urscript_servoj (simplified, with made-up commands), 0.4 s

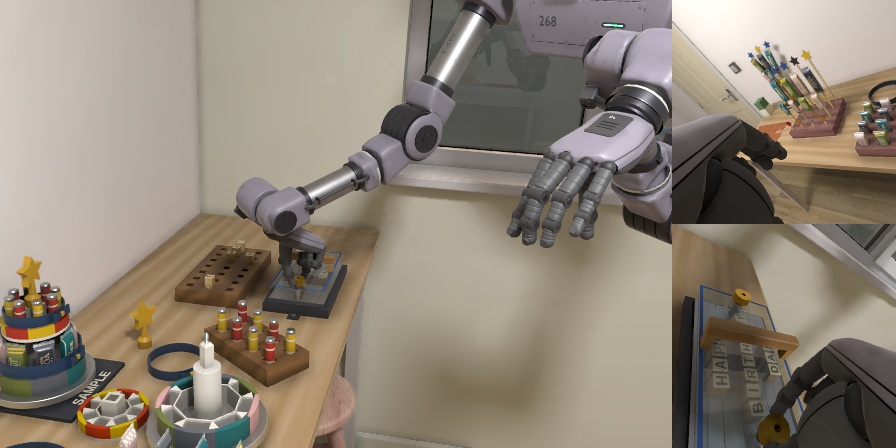R joints 22 5 48 -3 -110 170, 369 -368 75, -4 -2 -100, -99 -12 4, 9, tips 14 30 124, 22 63 126, 5 45 63, -12 43 56, -28 40 51. L joints 3 -5 138 -3 -94 -3, 439 260 394, 17 0 -99, -99 0 -17, 96, tips 15 12 123, 26 -105 124, 5 -106 125, -16 -106 122, -40 -102 103. Torso joints 749. Base. Camera 1025 656 620, -55 -76 -33, -82 57 5
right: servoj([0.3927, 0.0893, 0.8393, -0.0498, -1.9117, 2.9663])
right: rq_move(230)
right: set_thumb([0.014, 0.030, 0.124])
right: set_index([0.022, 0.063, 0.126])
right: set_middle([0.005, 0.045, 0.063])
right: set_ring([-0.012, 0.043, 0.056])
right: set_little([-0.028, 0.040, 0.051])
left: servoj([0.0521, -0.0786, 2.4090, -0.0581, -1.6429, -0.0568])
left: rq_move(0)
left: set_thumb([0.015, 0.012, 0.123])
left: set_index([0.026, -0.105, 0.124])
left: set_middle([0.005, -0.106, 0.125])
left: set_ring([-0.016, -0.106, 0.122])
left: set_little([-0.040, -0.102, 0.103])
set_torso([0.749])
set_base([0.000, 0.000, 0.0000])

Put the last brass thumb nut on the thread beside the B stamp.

right: servoj([0.3384, 0.0544, 0.9028, -0.2022, -1.8846, 2.7826])
right: rq_move(223)
right: set_thumb([0.015, 0.027, 0.124])
right: set_index([0.022, 0.065, 0.126])
right: set_little([-0.028, 0.040, 0.050])
set_base([0.000, 0.000, -0.0002])
